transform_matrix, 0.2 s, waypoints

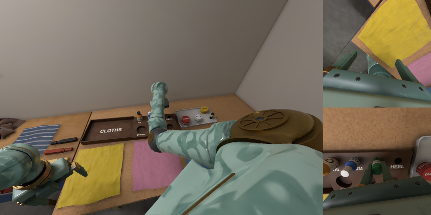R 498 -393 61, 0 0 -100, -41 -91 0, 24. L 416 132 135, 0 0 -100, -1 -100 0, 110. Base. Head -43 43. Camera 119 -56 601, 54 -50 -68, -68 -73 0
right matrix: 0.912 -0.411 0.003 0.498 -0.411 -0.912 -0.005 -0.393 0.005 0.003 -1.000 0.061; gripper: 0.024
left matrix: 1.000 -0.009 0.002 0.416 -0.009 -1.000 0.000 0.132 0.002 0.000 -1.000 0.135; gripper: 0.110
base: 0.000 0.000 0.000
head: -0.750 0.749

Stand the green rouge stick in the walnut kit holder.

right matrix: 0.914 -0.406 -0.003 0.499 -0.406 -0.914 -0.005 -0.393 0.000 0.006 -1.000 0.052; gripper: 0.020
left matrix: 1.000 0.000 -0.001 0.416 0.000 -1.000 0.000 0.132 -0.001 0.000 -1.000 0.135
head: -0.749 0.750
